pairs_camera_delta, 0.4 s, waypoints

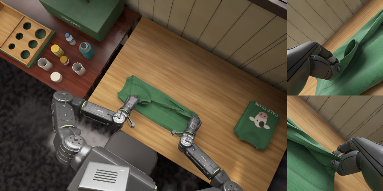R 281 135 1216, 19 -14 97, 48 -85 -22, 0, tips 14 43 100, 20 51 106, 2 49 105, -10 42 102, -23 44 92. L -42 31 1227, 19 -15 97, -48 85 22, 0, tips 13 -42 101, 17 -47 105, 4 -46 105, -11 -40 102, -23 -42 92. Base. Camera 1248, 0 -18 -98

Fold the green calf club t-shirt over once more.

R: position x=-5 y=+9 z=-1 rotation rx=-2.1 ry=-1.5 rz=+0.3 grip=+21 thumb thumb_x=-1 thumb_y=-22 thumb_z=+5 index index_x=-3 index_y=+3 index_z=-1 middle middle_x=+1 middle_y=+6 middle_z=+0 ring ring_x=+0 ring_y=+10 ring_z=+0 little little_x=+0 little_y=+11 little_z=+0 | L: position x=-6 y=+9 z=-2 rotation rx=-2.3 ry=-1.4 rz=+0.2 grip=+18 thumb thumb_x=+0 thumb_y=+19 thumb_z=+4 index index_x=+0 index_y=-7 index_z=+0 middle middle_x=+0 middle_y=-7 middle_z=+0 ring ring_x=+0 ring_y=-12 ring_z=+0 little little_x=+0 little_y=-12 little_z=+0 | base forward=+0 left=+0 turn_left=+0.0
